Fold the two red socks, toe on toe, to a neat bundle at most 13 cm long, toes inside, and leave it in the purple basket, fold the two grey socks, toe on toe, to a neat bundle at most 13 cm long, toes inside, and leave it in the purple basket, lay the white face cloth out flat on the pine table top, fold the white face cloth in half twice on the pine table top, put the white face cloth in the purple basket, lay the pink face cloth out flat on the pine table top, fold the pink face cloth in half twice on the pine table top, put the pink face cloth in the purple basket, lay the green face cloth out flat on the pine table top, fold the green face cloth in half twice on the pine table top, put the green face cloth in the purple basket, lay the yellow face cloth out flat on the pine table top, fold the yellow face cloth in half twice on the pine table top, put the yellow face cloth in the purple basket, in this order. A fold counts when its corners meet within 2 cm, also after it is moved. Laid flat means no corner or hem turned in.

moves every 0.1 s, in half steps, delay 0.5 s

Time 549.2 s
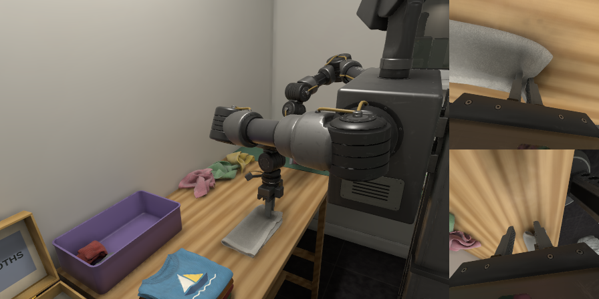C522 R557632526481594472583500444039e622542570 L534661478498600497559504581010e500563444

hold
hold
L500500498
hold
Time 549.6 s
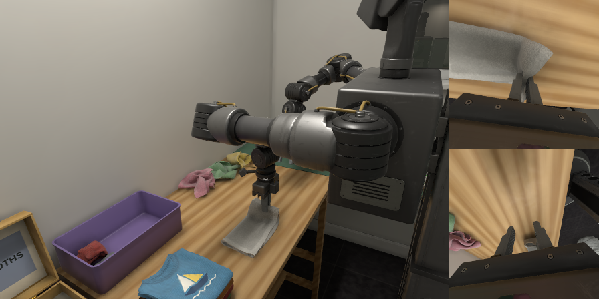C522 R557632526481594472583500444039e622542570 L530652473503600505559494581010e488557434

hold
hold
hold
L492488490504500496500
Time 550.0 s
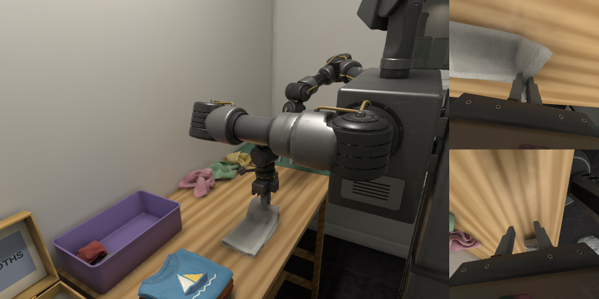C522 R558632526481594472583500444039e622542570 L530652473504600505559494581010e487556433

L483476477510500492500
L473466465512500490500
L471464461512500490506e446476430
L473470461512500490500
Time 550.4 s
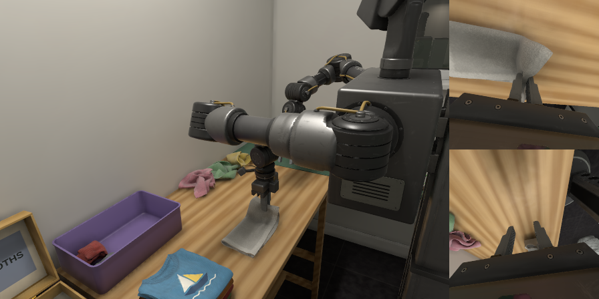C522 R557632526481594472583500444039e622542570 L530651473504600505559493581010e487556432

L475478463512500490500
L475484465512500490506
L473488465512500490500
L473504461514500489500
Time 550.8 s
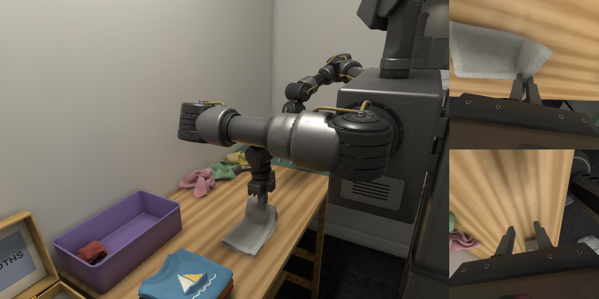C522 R557632526481594472583500444039e622542570 L527647468508599511558486580009e480555425

L471520459514500489500
L471534459514500489500
L471538461514500491500
L473538463512500492500
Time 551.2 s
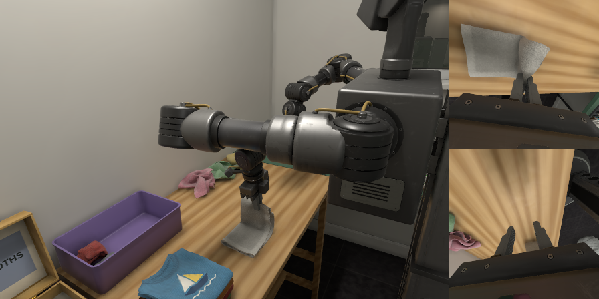C522 R558632526481594472583500444039e622542570 L522642461514597520557476578008e471552410

L477534467508500494500
L479534471506500494500
L483532475506500496500e500524448
L485530477e501520460
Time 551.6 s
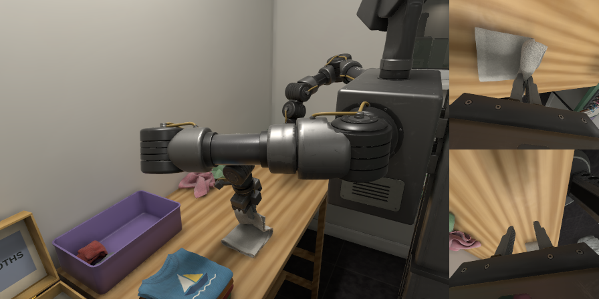C522 R557632526481594472583500444039e622542570 L516647453521593529555464575008e464559392

L487526482e501514472
L489524486e503516482
L490520488e503512486
Le500506490
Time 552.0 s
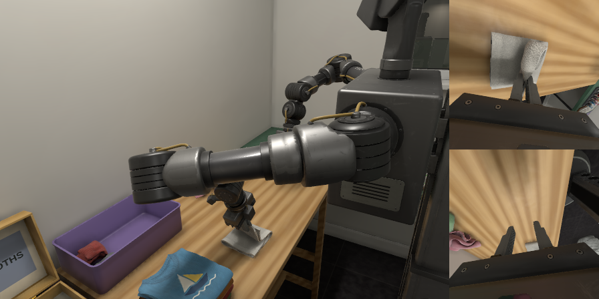C522 R557632526481594472583500444039e622542570 L512654447525591534553458573007e463567376

hold
hold
L500500500
hold
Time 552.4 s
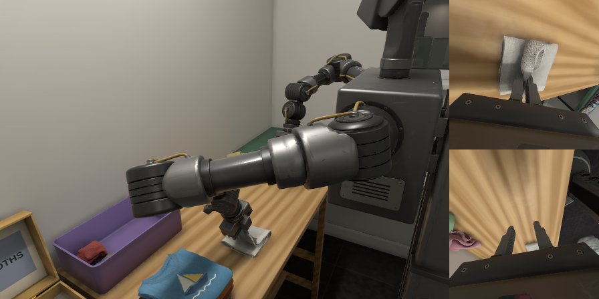C522 R557632526481594472583500444039e622542570 L509659443526590535553457573008e463570370

L500502498502500498500
L498502496504500496500
L496502494506498494500
L494502494508498494500
L494504492508500494500
L494504492508500496500
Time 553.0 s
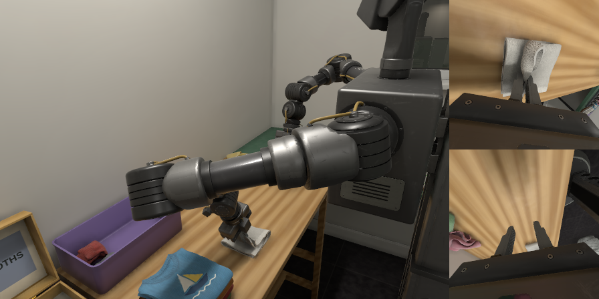C522 R557632526481594472583500444039e622542570 L509660443525590535553457573008e463571369

L494504492504500496510
L496500494502500498500
L496500496
L498500496
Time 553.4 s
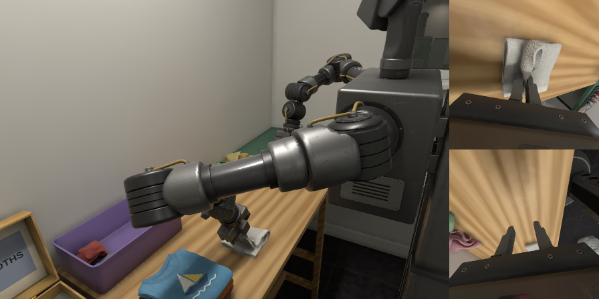C522 R557632526481594472583500444039e622542570 L508660442528588538551452571008e463573365

L496500496500500500508
L496500496
L494498492
L492496488
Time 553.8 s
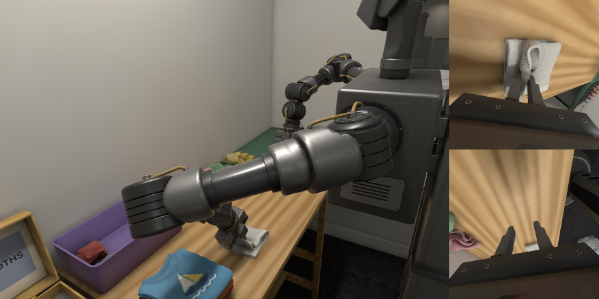C522 R557632526481594472583500444039e622542570 L507661440530586541550449570018e464574360

L489494484498500502500
L487492482496500502500
L487490482496500502503
L489490484498500502500
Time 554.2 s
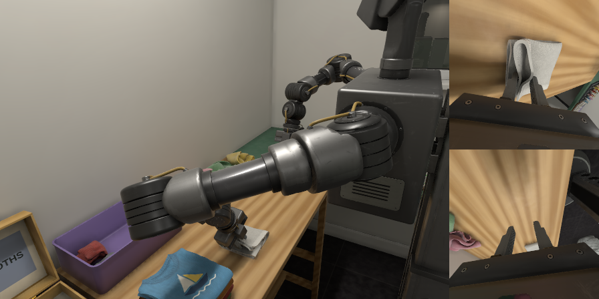C522 R557632526481594472583500444039e622542570 L506661440530586541550449569026e464574359

L491484486494500506503
L494472492486500509500
L496460496479500515504
L498454498477500517500e487436572
